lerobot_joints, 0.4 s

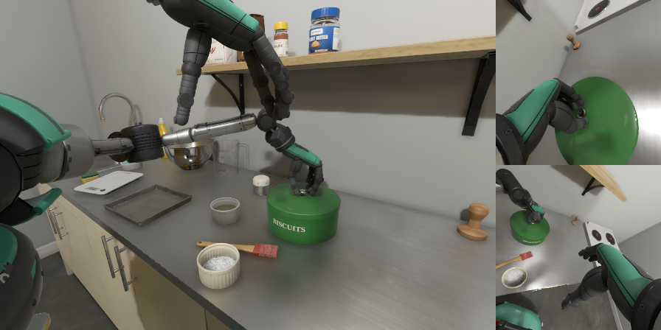R joints 142 15 -88 102 -80 92 -93, 357 70 1267, 0 0 -100, 100 0 0, 96, tips 15 -12 123, 21 106 124, 4 106 125, -13 107 122, -28 104 102. L joints 74 57 -61 83 75 -63 4, 614 304 1015, 0 0 -100, -95 32 0, 24, tips 15 -21 125, 21 -62 127, 4 -59 126, -12 -60 122, -28 -61 109. Torso joints 287. Camera 286 -229 1301, 28 91 -32, 95 -31 -4
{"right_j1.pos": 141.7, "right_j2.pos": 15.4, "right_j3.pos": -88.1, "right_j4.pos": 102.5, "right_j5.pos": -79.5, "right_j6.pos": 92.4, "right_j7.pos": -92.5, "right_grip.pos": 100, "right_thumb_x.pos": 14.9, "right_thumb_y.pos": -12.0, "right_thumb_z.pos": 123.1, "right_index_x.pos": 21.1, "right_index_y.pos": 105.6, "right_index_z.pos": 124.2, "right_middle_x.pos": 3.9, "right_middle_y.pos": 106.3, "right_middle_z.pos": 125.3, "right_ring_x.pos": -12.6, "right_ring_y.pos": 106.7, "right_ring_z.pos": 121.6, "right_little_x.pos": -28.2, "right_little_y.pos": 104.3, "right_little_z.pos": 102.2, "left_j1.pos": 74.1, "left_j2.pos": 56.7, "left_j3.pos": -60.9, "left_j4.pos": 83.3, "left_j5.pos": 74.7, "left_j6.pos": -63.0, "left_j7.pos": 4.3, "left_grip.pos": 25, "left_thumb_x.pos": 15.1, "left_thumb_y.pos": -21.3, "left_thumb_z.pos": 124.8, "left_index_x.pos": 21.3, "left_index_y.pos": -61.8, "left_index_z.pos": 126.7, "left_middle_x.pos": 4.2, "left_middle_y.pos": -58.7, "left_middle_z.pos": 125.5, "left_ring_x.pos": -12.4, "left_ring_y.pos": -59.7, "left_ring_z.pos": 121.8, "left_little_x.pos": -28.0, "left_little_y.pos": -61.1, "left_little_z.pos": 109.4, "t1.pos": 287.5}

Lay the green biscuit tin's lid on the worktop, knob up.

{"right_j1.pos": 141.7, "right_j2.pos": 15.4, "right_j3.pos": -88.1, "right_j4.pos": 102.4, "right_j5.pos": -79.5, "right_j6.pos": 92.4, "right_j7.pos": -92.6, "right_grip.pos": 100, "right_thumb_x.pos": 14.9, "right_thumb_y.pos": -12.0, "right_thumb_z.pos": 123.1, "right_index_x.pos": 21.1, "right_index_y.pos": 105.6, "right_index_z.pos": 124.3, "right_middle_x.pos": 3.9, "right_middle_y.pos": 106.3, "right_middle_z.pos": 125.3, "right_ring_x.pos": -12.6, "right_ring_y.pos": 106.7, "right_ring_z.pos": 121.6, "right_little_x.pos": -28.2, "right_little_y.pos": 104.3, "right_little_z.pos": 102.2, "left_j1.pos": 74.6, "left_j2.pos": 56.5, "left_j3.pos": -60.8, "left_j4.pos": 83.1, "left_j5.pos": 74.8, "left_j6.pos": -64.1, "left_j7.pos": 4.2, "left_grip.pos": 1, "left_thumb_x.pos": 15.2, "left_thumb_y.pos": -26.4, "left_thumb_z.pos": 124.2, "left_index_x.pos": 21.4, "left_index_y.pos": -50.7, "left_index_z.pos": 125.9, "left_middle_x.pos": 4.2, "left_middle_y.pos": -52.6, "left_middle_z.pos": 125.1, "left_ring_x.pos": -12.5, "left_ring_y.pos": -50.6, "left_ring_z.pos": 121.8, "left_little_x.pos": -27.1, "left_little_y.pos": -52.4, "left_little_z.pos": 109.4, "t1.pos": 287.3}
